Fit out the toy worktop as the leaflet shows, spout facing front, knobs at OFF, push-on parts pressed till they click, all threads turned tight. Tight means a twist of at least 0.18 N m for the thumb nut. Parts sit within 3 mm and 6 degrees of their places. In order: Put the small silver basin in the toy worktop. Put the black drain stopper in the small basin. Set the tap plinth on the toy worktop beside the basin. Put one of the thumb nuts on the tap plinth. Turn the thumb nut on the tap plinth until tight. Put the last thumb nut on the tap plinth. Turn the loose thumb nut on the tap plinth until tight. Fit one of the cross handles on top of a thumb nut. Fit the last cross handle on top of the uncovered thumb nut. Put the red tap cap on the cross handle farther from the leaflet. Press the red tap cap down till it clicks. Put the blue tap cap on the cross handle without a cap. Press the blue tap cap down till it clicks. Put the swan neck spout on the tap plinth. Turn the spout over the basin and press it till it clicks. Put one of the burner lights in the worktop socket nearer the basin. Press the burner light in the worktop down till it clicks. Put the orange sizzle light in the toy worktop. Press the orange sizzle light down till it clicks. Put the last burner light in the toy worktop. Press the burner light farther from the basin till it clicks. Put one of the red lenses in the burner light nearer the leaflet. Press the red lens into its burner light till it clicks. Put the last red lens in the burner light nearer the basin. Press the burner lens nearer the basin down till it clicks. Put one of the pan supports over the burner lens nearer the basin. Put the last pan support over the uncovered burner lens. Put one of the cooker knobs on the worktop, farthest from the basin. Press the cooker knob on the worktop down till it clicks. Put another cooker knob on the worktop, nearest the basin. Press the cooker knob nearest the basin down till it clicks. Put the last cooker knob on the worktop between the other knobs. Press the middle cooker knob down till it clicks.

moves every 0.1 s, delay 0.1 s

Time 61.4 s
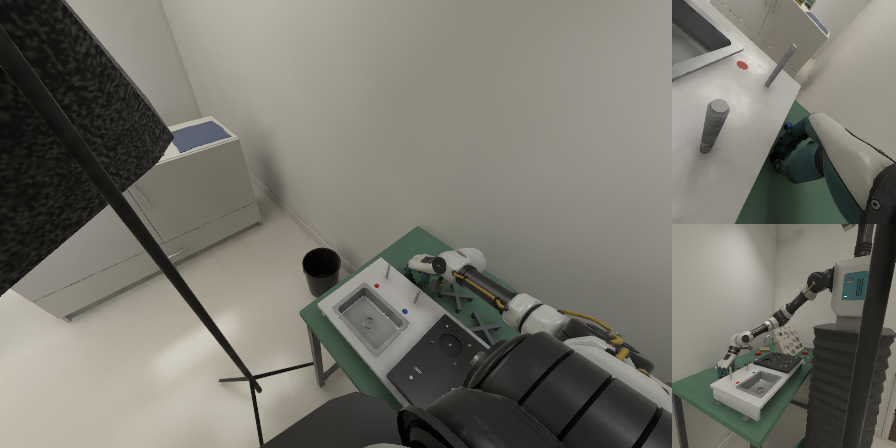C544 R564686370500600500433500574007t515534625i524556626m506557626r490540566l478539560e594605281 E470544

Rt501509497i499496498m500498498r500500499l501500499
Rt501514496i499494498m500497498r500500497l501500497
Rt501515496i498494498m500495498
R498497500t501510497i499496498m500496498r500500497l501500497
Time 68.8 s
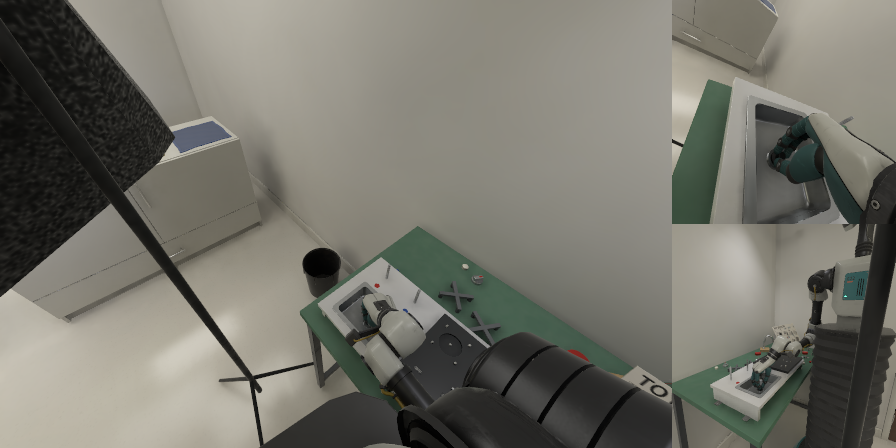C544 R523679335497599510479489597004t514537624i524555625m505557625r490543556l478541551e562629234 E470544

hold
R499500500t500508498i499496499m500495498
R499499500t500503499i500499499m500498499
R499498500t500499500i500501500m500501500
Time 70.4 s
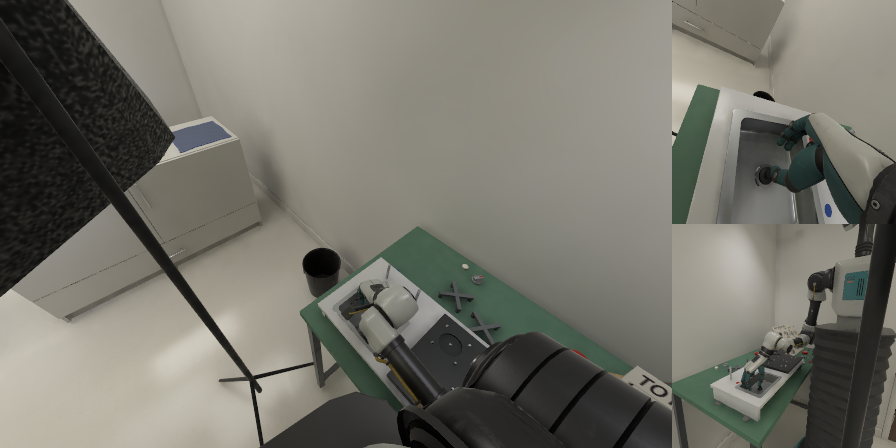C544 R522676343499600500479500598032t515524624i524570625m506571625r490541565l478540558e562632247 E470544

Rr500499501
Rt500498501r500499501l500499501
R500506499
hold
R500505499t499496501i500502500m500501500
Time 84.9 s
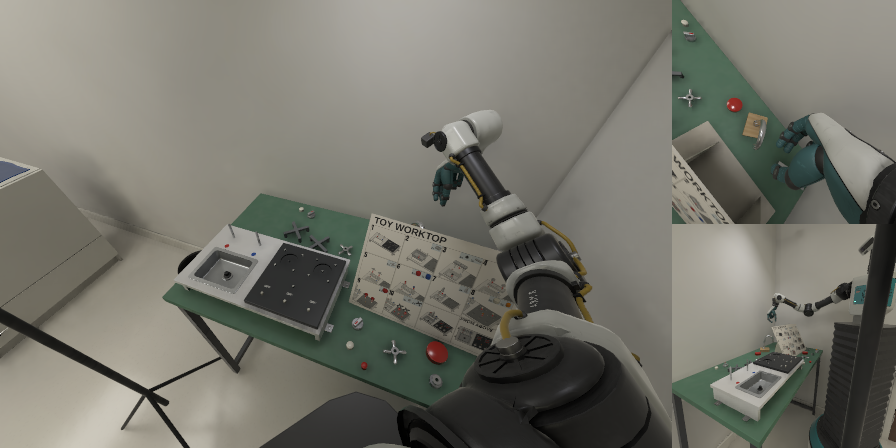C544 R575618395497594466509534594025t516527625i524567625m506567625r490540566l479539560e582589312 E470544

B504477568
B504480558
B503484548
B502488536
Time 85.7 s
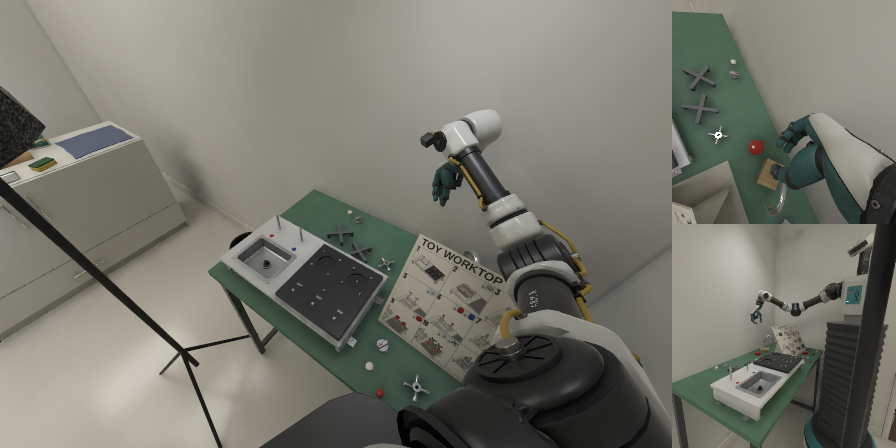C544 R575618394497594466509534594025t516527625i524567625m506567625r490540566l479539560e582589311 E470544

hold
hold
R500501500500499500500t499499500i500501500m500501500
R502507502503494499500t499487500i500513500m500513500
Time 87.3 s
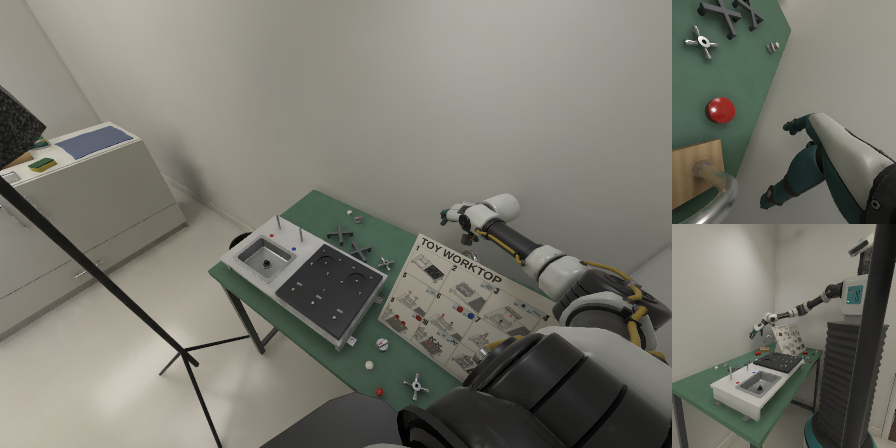C544 R605658400540588525436507577096t515488623i524605625m506606626r490540566l479539560e598590293 E470544

R525519480499502502500
R523517477496507506500
R522516476495510508500
R522515475494512509500
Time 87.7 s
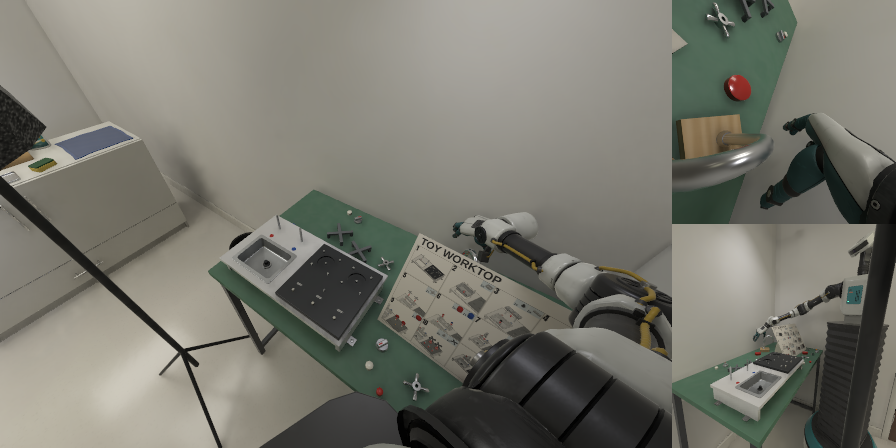C544 R615666392536591520441506581096t515488623i524605625m506606626r490540566l479539560e601587290 E470544

R522514474494513509500
R523512473494513509500
R524510473495514510500
R525509473495516510500
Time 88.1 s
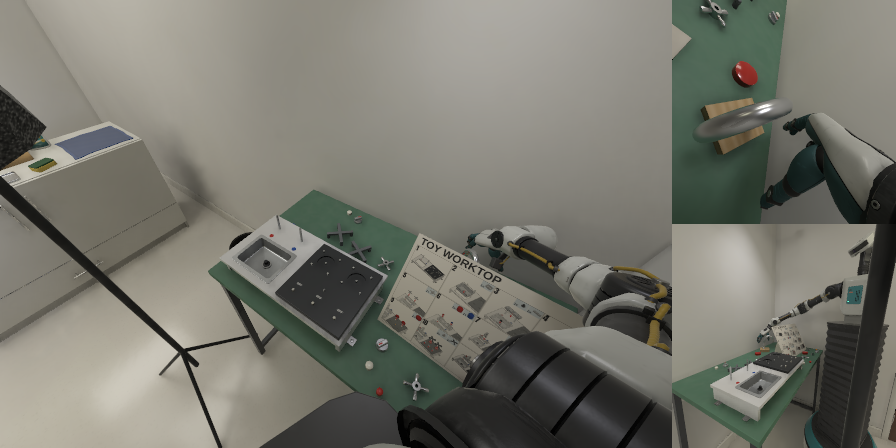C544 R624672381527596508455505589096t515488623i524605625m506606626r490540566l479539560e603584289 E470544

R526507473496517510500
R525505472497517510500
R524503472497517510500
R522504471498517510500
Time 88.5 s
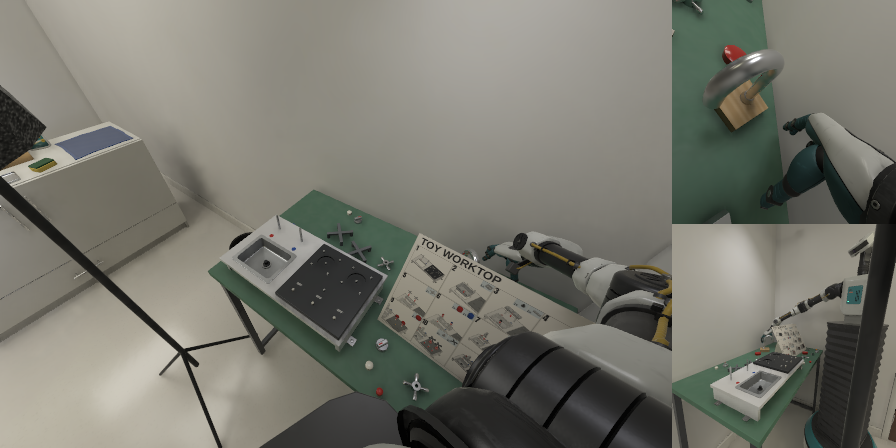C544 R634675371514599499476504597096t515488623i524605625m506606626r490540566l479539560e604581288 E470544

R519505470499516509500
R517506469500515508500
R516506469500515508500
R518504469501516507500
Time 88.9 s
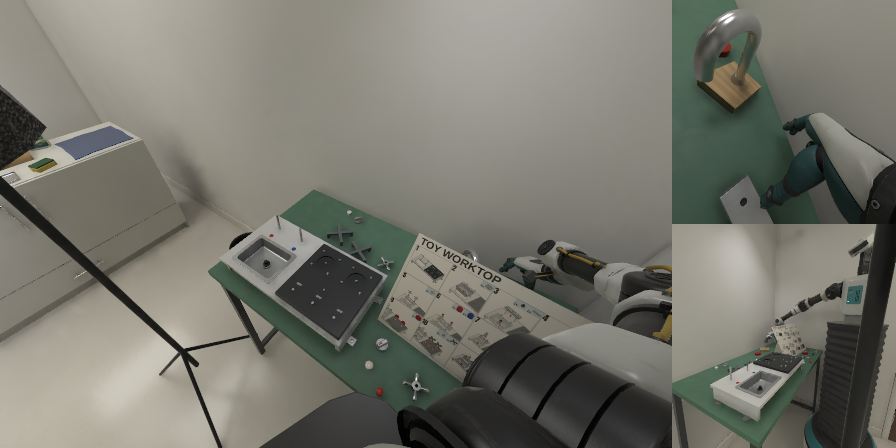C544 R642679360502600497496503600096t515488623i524605625m506606626r490540566l479539560e606579286 E470544

R519502470501516506500
R520498472502516505500
R520496475502516504500
R517495480502514502500
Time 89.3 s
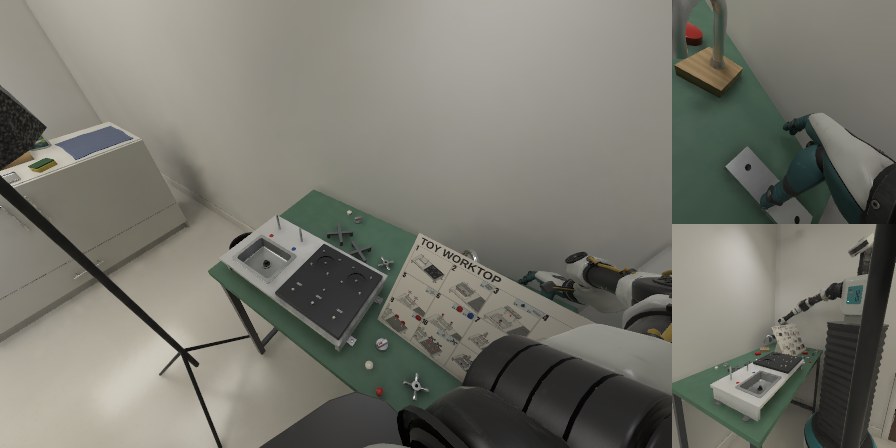C544 R650680349494600500517501598096t515488623i524605625m506606626r490540566l479539560e608577284 E470544

R511494486502510501500
R504495492
hold
hold
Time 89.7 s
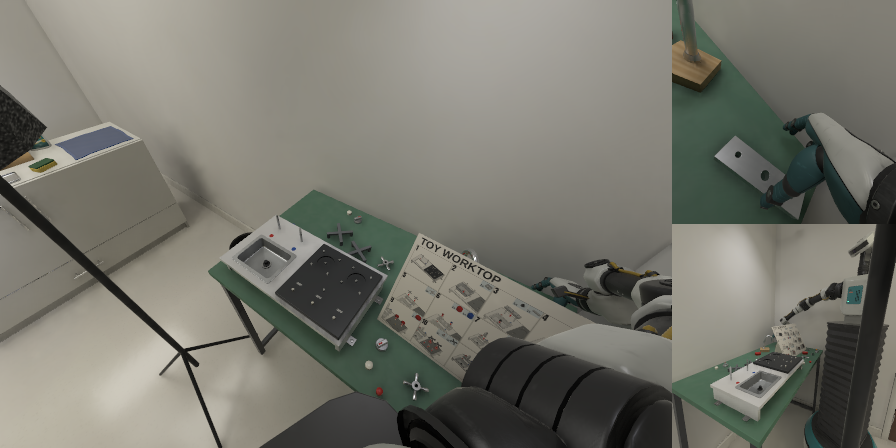C544 R654679346493600502526500597096t515488623i524605625m506606626r490540566l479539560e608576283 E470544

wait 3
R497496499
R495495499
hold
hold
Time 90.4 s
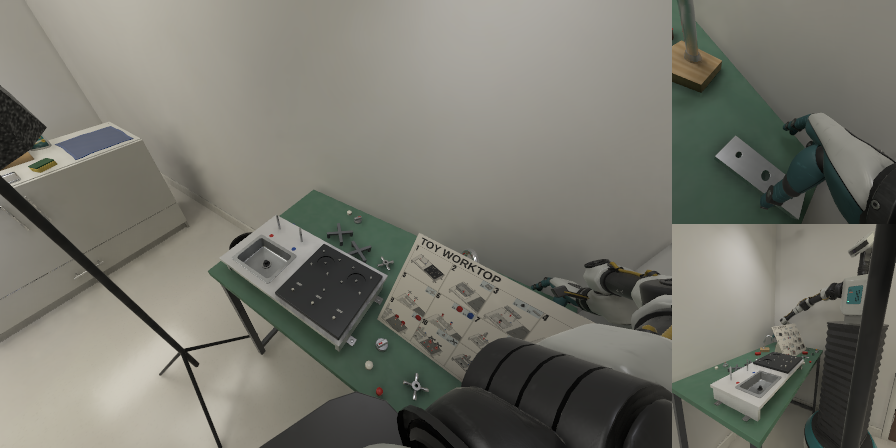C544 R654679346493600502526500597096t515488623i524605625m506606626r490540566l479539560e609575283 E470544

hold
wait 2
R497503497
R496510497500501500500
R495515497
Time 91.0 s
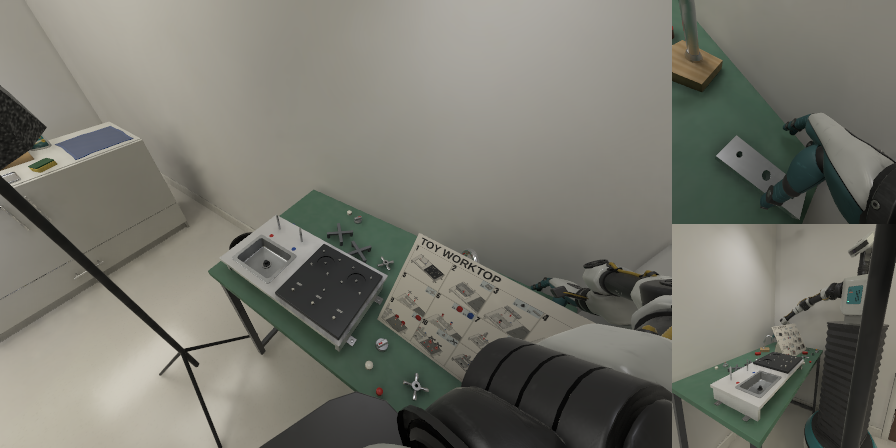C544 R653681346493600502526500596096t515488623i524605625m506606626r490540566l479539560e608578282 E470544

R496515499
R496511499
R496506499
R497501499
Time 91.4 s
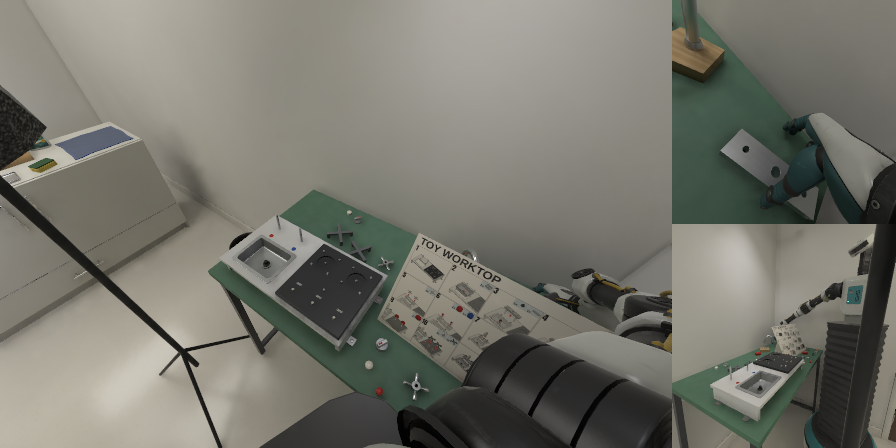C544 R653687346493600502527500596096t515488623i524605625m506606626r490540566l479539560e606585281 E470544

hold
R497497499500500500500
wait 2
Rt500509502i500494501m500495500
Ri500494501
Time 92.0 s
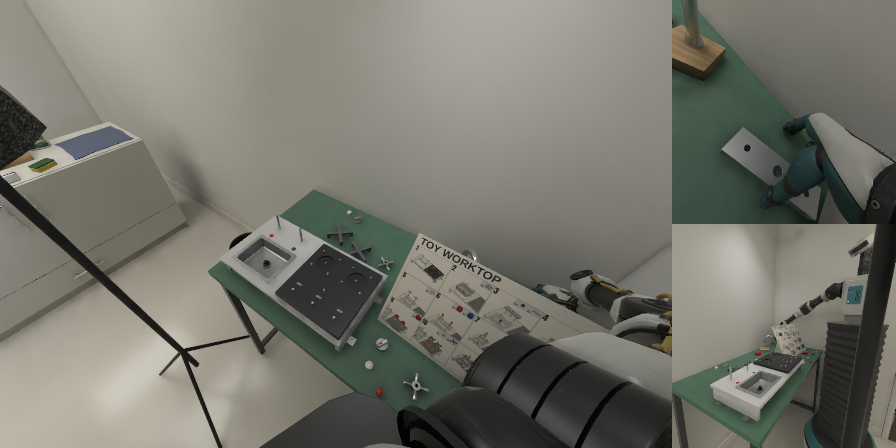C544 R653688345493600502527500596096t515488623i524605625m506606626r490540566l479539560e605586281 E470544

Rt500508501i500496500
Rt500504500i500501499m500496500
Rt500503500i500504498m500496500
Rt500504500i500504498m500496500
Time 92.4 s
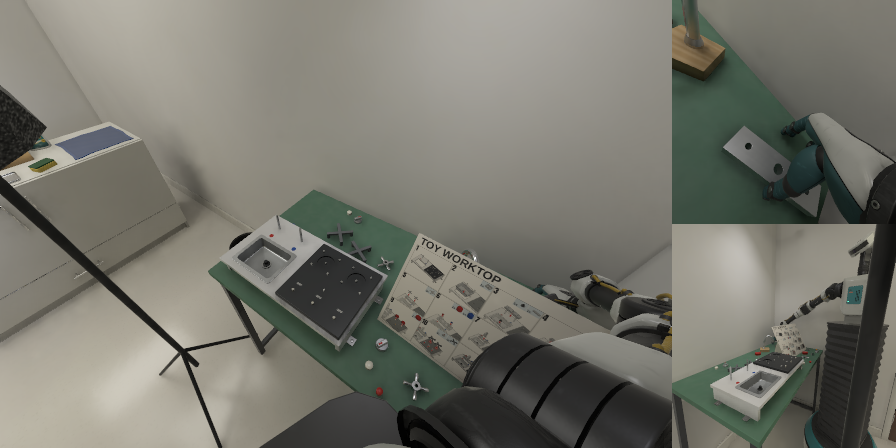C544 R653688345493600502527500596085t515498625i523595627m506600626r490540566l479539560e605586281 E470544

Rt500504500i500509498m500496500
Rt500504500m500496500
Rt500503500m500495500
Rt500504500m500495500
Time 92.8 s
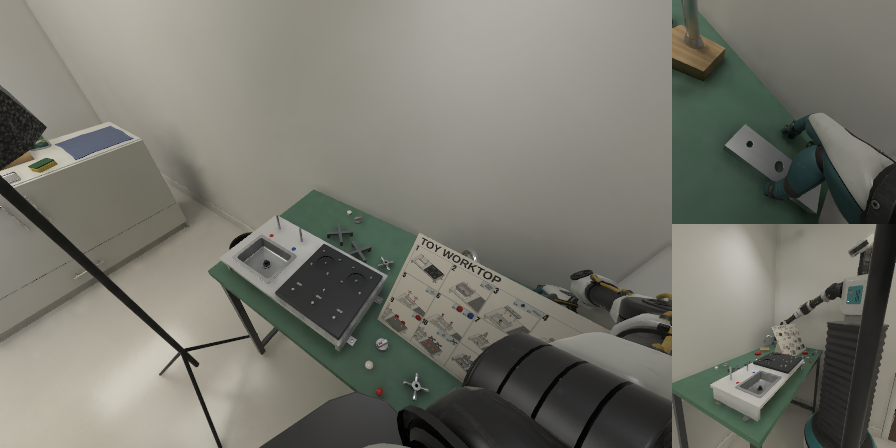C544 R653688345493600502527500596081t515502625i523601626m506595626r490540566l479539560e605586281 E470544

Rm500495500
Rt500503500m500495500
Rt500503500m500495500
Rt500503500m500495500
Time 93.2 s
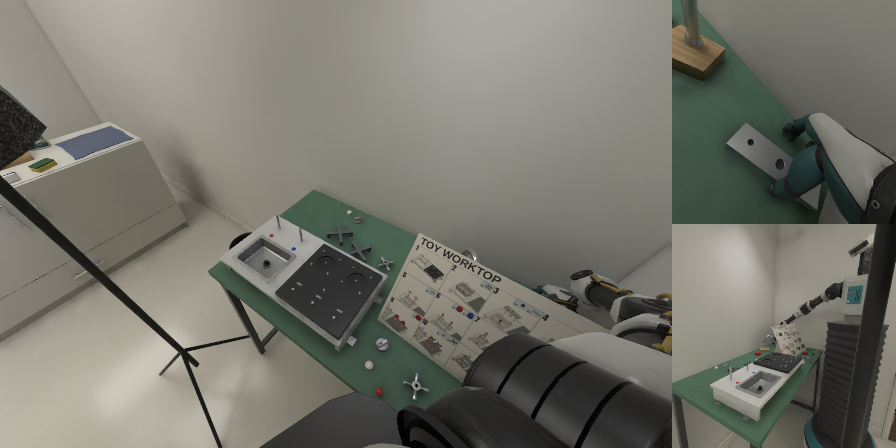C544 R653688345493600502527500596075t515505625i523602626m506589626r490540566l479539560e605586281 E470544

Rt500503500m500495500
Rt500503500m500495500
Rt500503500m500495500
Rt500503500m500495500
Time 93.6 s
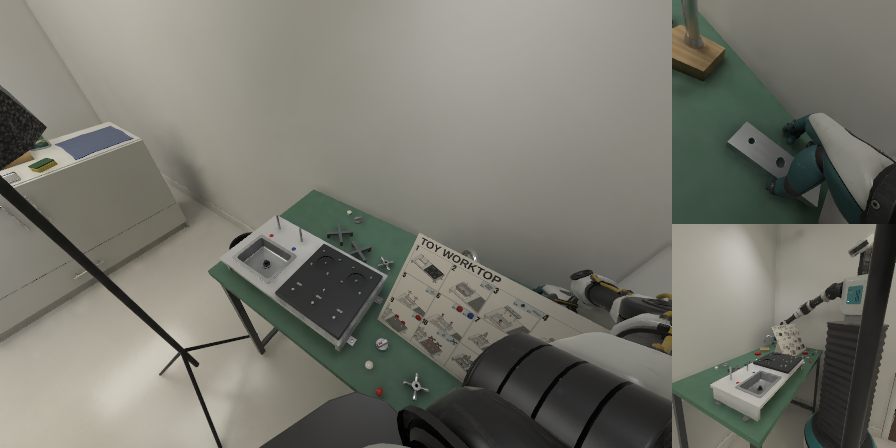C544 R653688345493600502527500596069t515508625i523602626m506583626r490540566l479539560e605586281 E470544

Rt500503500m500495500
Rt500503500m500495500
Rt500503500m500495500
Rt500503500m500494500
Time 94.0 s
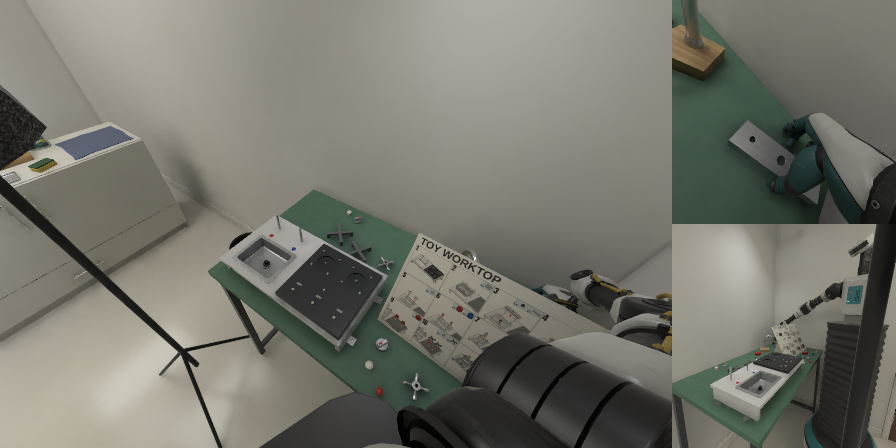C544 R653688345493600502527500596063t515511625i523602626m506577626r490540566l479539560e605586281 E470544

Rt500503500m500494500
Rt500503500m500494500
Rm500494500
Rt500503500m500494500
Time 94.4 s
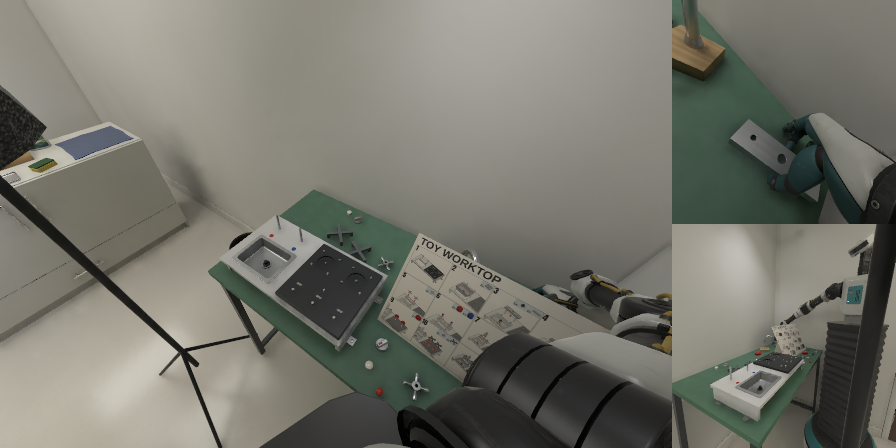C544 R653688345493600502527500596057t515514625i523602626m506570626r490540566l479539560e605586281 E470544

Ri501500500m500498499
Rt501514498i500494502m500494497r500501498l500501498
Rt502525495i500489503m500489495r500500497l501500497
Rt502528493i499488502m500486494l501500497
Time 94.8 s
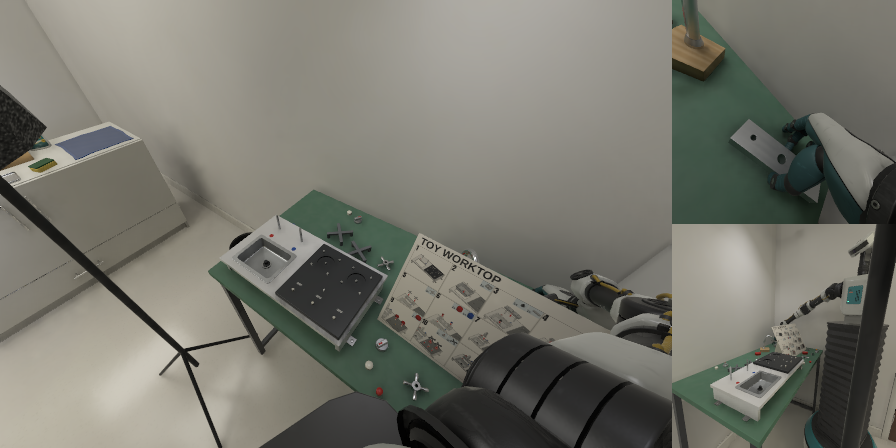C544 R653688345493600502527500596052t516517625i523598627m506569626r490540565l479539559e605586281 E470544

Ri499491501m499482493r500500497l501500497
Rt499523494i500494500m499480493r500500497
Ri500496499m499478492l500500498
Ri500498500r500500497l500500498
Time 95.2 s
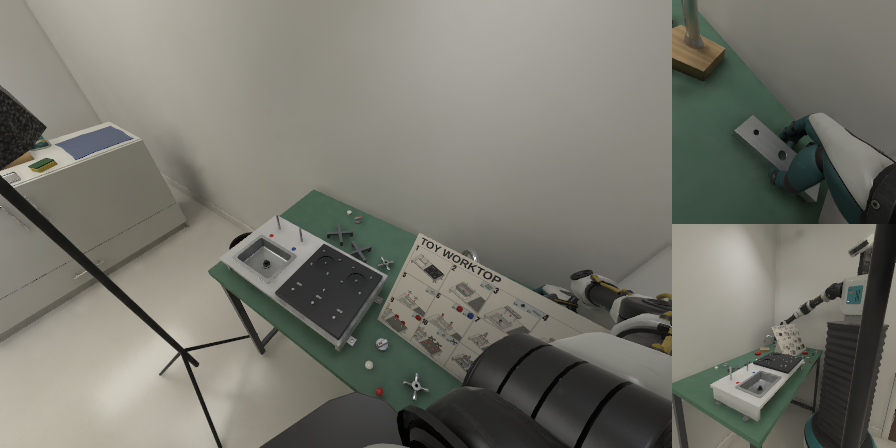C544 R653687345493600502527500596042t518521624i523586628m506571626r490540561l479539555e605586281 E470544

hold
Rt498522494r500501497l500501498
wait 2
R497496499r499501498l500501499
R498493500
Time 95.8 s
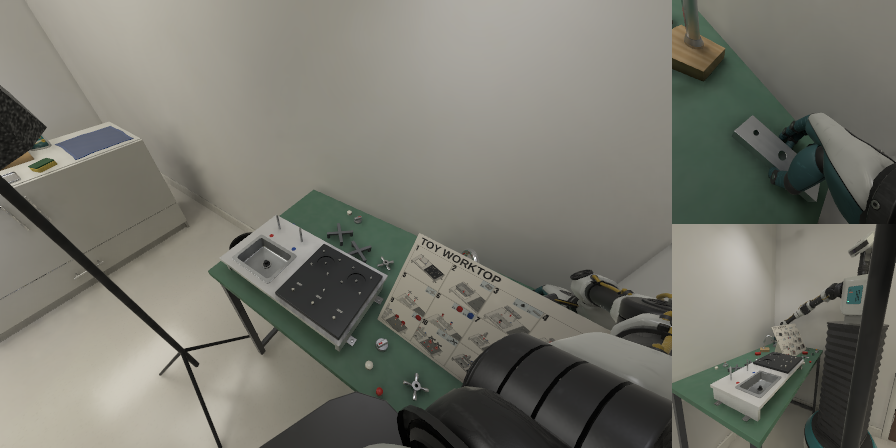C544 R653687345493600502527500596042t517521624i523585628m506571626r490541558l479540552e605586281 E470544

R497490500
R497490500
Rt497522495r500502499l500501499
hold
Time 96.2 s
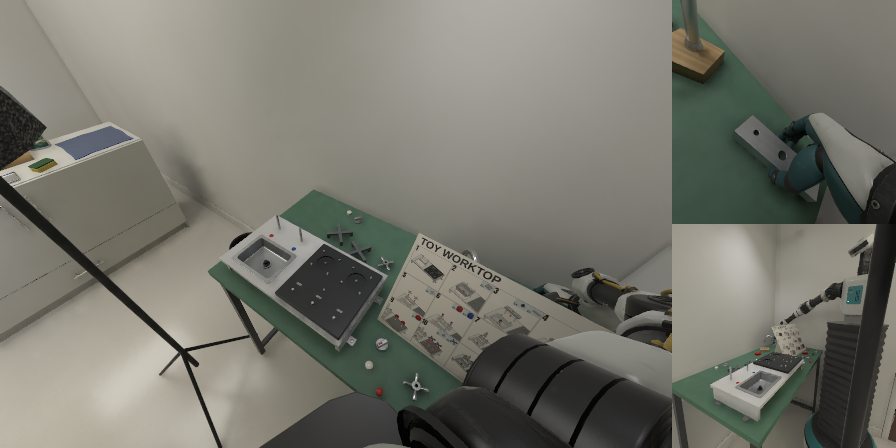C544 R653686346493600502527500596042t517521624i523585628m506571626r490542556l478541552e607583281 E470544

hold
hold
hold
hold
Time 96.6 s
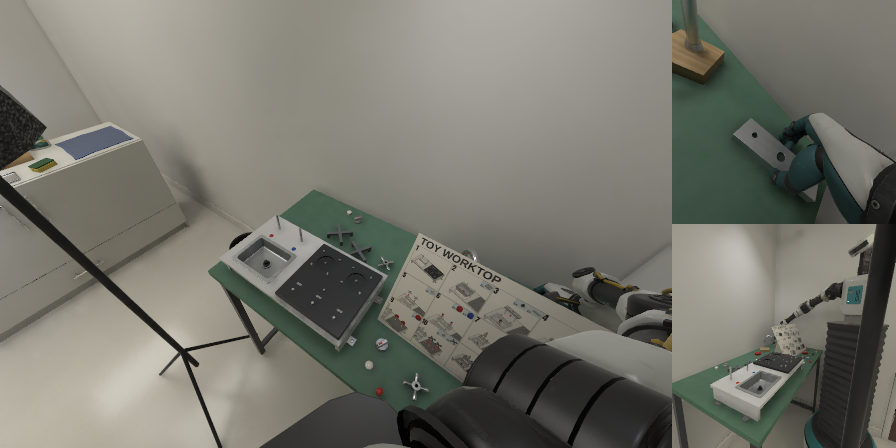C544 R653686346493600502527500596043t515521624i523585628m506571626r490543556l478542551e607583281 E470544

R497493499
R497490499t499526493i500498500m499477491
R498488499t500529491i500495499m499475490
R497489498m499474490
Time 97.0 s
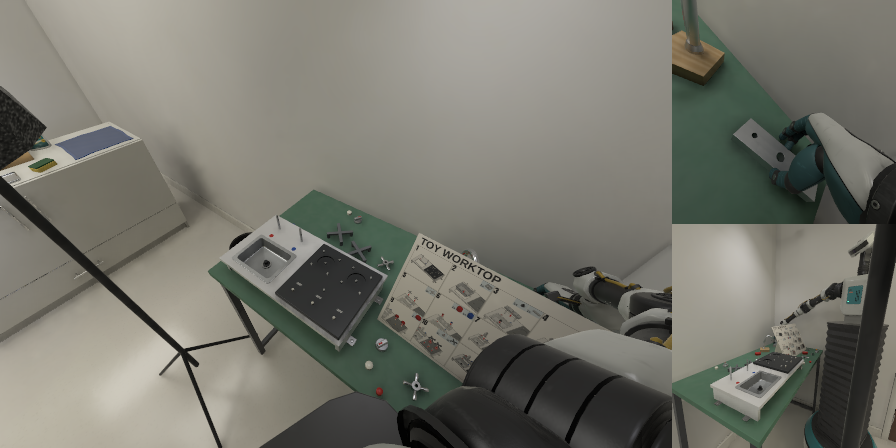C544 R653684346493600502527500596042t515521624i523584628m506571626r490543556l478542551e607581282 E470544

hold
hold
Rt499526492m499472488
hold
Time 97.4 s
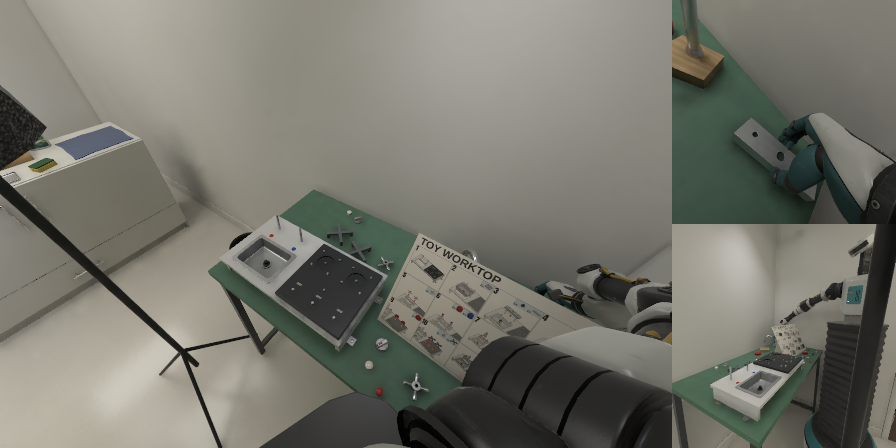C544 R653683345493600502527500596039t516522624i523580627m507572627r490543556l478542551e608579282 E470544

R498496499
hold
hold
R497501499
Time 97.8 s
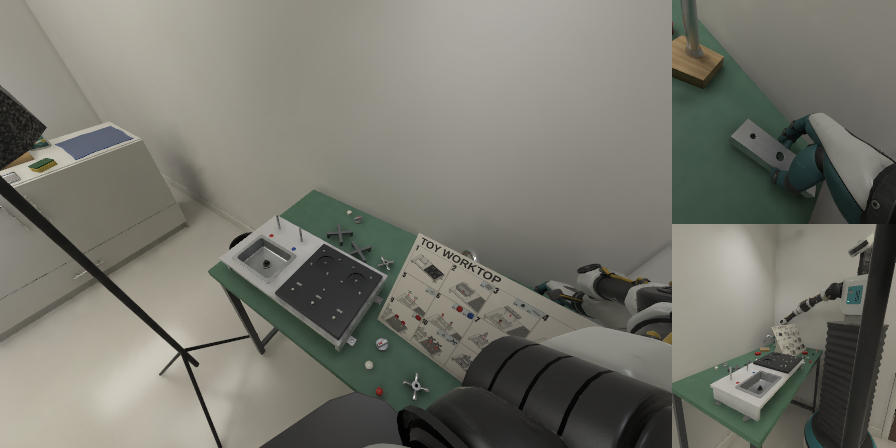C544 R653682346493600502527500596039t515522624i523580627m509572627r490543556l478542551e608579282 E470544

R497505499
R497506499t501527492
R498504499
R498501499
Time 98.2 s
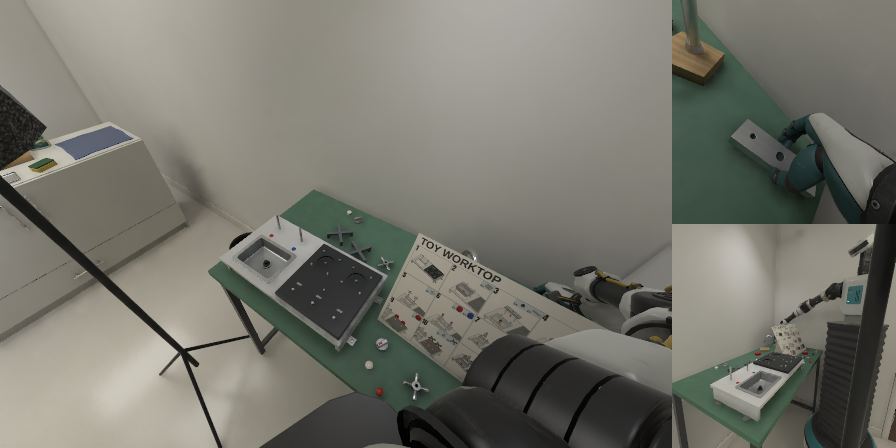C544 R653685346493600502527500596039t515522624i523580627m509572627r490543556l478542551e606583281 E470544

hold
hold
Rt501521495m496478492
Rt500507499m498492498
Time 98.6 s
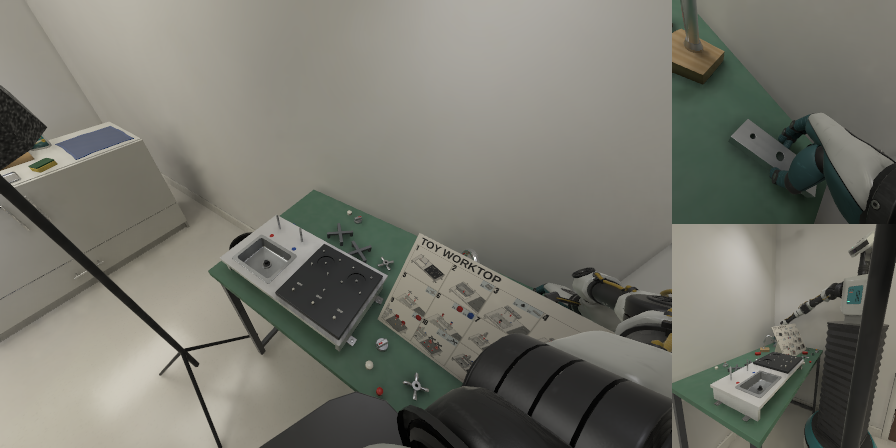C544 R653686346493600502527500596039t515522624i523580627m509572627r490543556l478542551e606584282 E470544

Rt500499500i500501500m501501500
Rt500497500i500504500m502503500
R497498498t500496500i500506500m502505500
Rt500490500i500506499m499512499r500498504l500498503
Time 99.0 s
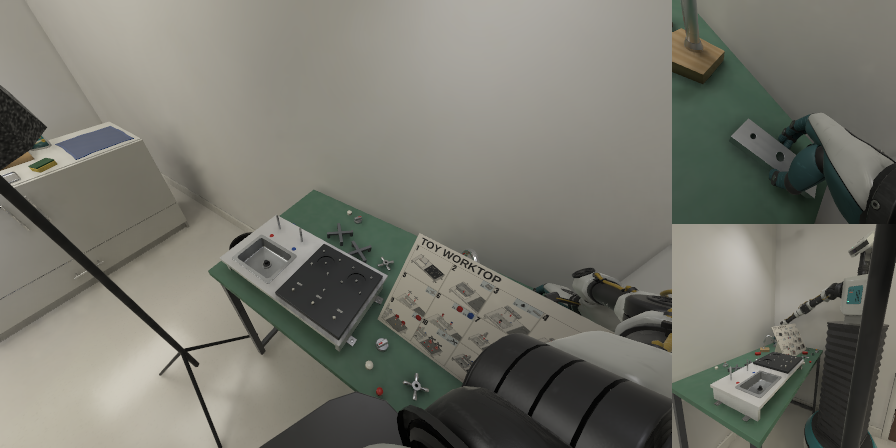C544 R653686346493600502527500596045t515519624i523582627m509574627r490543556l478542551e606584281 E470544

Rt500492500i500501498m499509498l500499503
Rt500496500i500498498m498504498r500498507l501498506
Ri500497499m498499499r500500504l501499502
R497497499t500501500i501498500r500500503l501498503
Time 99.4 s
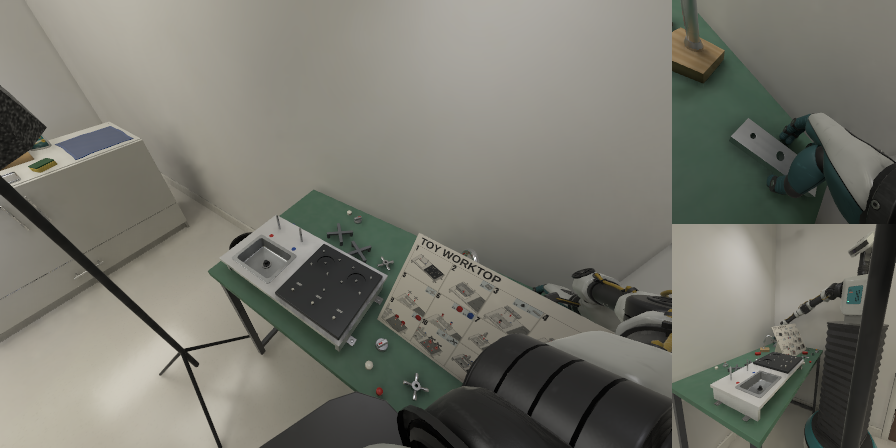C544 R653686345493600502527500596057t515511624i523583625m508583625r490541561l478540555e606584281 E470544

R497498499t500501500r500500502l501499503
Rr500500502l500500504
R497498499i500499500r500500502l500500502
Rr500500502l500500501
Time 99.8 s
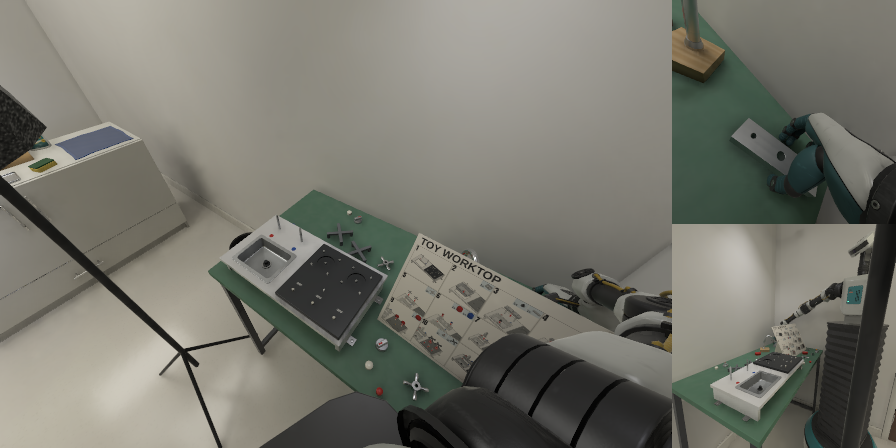C544 R653686345493600502527500596055t515512624i524582626m507582625r490541564l479539559e606585281 E470544

hold
Rr500499501
R498497500t500501500m500499500
R498499500500500501500
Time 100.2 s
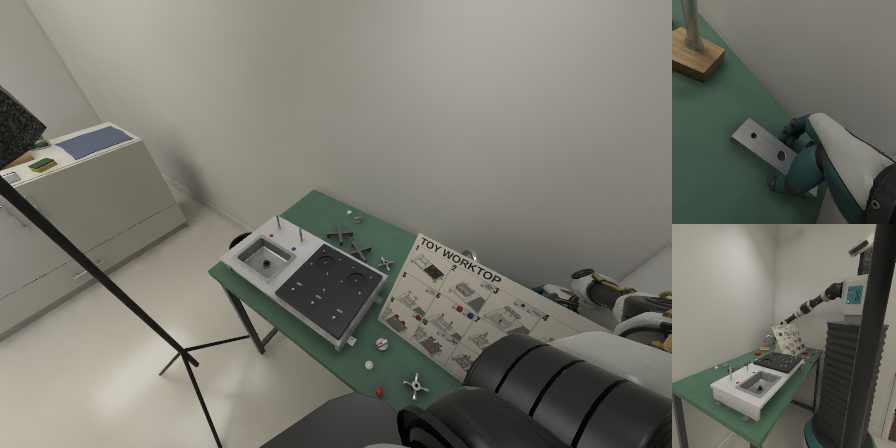C544 R653687346493600502527500596055t515512624i524581626m507582625r490540566l479539559e606585281 E470544

R497500500
hold
hold
hold
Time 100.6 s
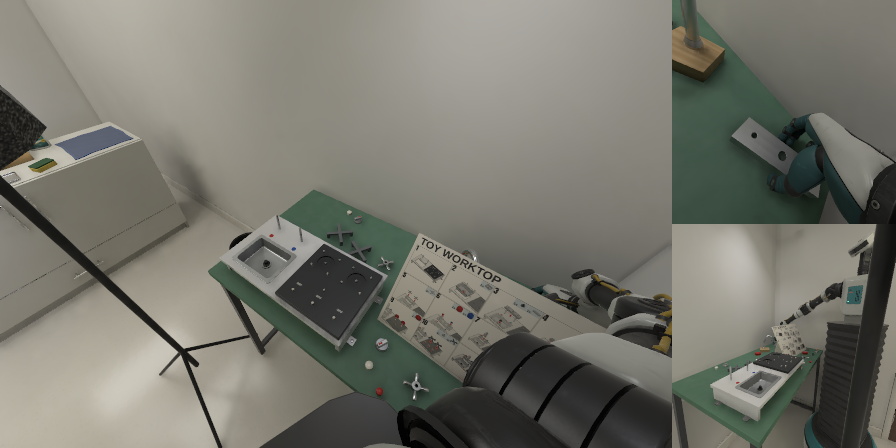C544 R653688346492600502527500596054t515513624i524581626m507581625r490540566l479539559e605587282 E470544

hold
hold
R497496500
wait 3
Rt500505500i500495500m500495500
hold
Ri500495500m500495500
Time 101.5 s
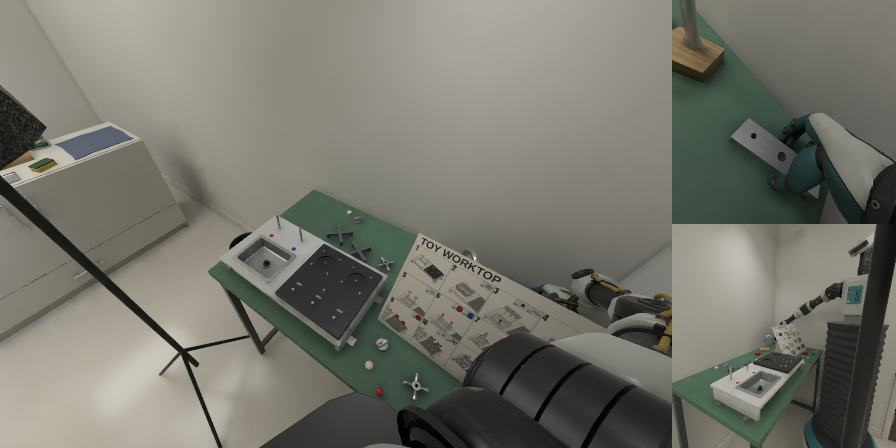C544 R653688346492600502527500596047t515516624i524578626m507577625r490540566l479539559e605587282 E470544

Rt500504500i500495500m500495500
Rt500504500i500494500m500495500
Ri500494500m500495500
Rt500499500i500499500m500495500
